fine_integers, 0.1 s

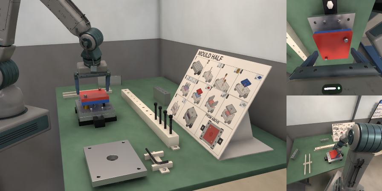R 290 -261 969, 22 26 -94, -76 65 0, 110. Base. Camera -532 -1006 1263, 82 50 -29, 51 -86 -3
29049,-26149,96936,-11810,25579,2122,11000,0,0,0

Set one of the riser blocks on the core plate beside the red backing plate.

29302,-26282,97628,-11803,25578,2131,11000,0,0,-3
